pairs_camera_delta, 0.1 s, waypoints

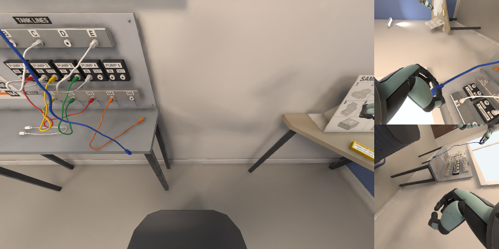R 439 -18 302, 12 22 97, -97 -20 17, 0, tips 15 31 91, 16 48 92, 6 37 63. L -309 -214 177, -21 -8 97, -96 22 -19, 4, tips 13 -27 90, 15 -49 92, 6 -38 53. Base. Head 0 43. Camera 1369, 0 -64 -77

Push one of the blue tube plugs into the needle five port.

R: position x=+1 y=-1 z=+0 rotation rx=-0.1 ry=+0.2 rz=-0.8 thumb thumb_x=+0 thumb_y=+0 thumb_z=+0 index index_x=+0 index_y=+0 index_z=+0 middle middle_x=+0 middle_y=+0 middle_z=-1 | L: position x=+0 y=+0 z=-1 rotation rx=+0.1 ry=-0.1 rz=-0.3 grip=-4 thumb thumb_x=+0 thumb_y=-5 thumb_z=-2 index index_x=+1 index_y=+7 index_z=-4 middle middle_x=+0 middle_y=+0 middle_z=+0 | base forward=+0 left=-1 turn_left=+0.0 | head pan=+0.1 tilt=-0.2
